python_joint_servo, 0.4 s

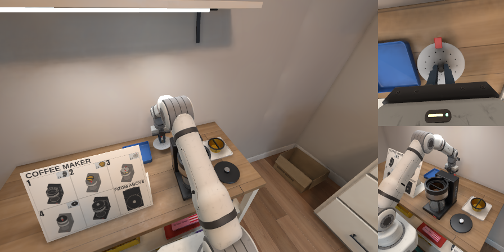R joints -7 52 73 0 55 5, 717 80 66, 0 0 -100, 3 -100 0, 15. Torso joints 487. Base. Camera 6 124 731, 75 -24 -62, -30 -95 0
arm.servo_j([-0.120, 0.909, 1.280, 0.003, 0.955, 0.093])
arm.gripper.move(0.015)
torso.move(0.487)
base.move(0.000, 0.000, 0.000)

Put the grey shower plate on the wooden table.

arm.servo_j([-0.120, 0.979, 1.280, 0.003, 0.882, 0.092])
arm.gripper.move(0.000)
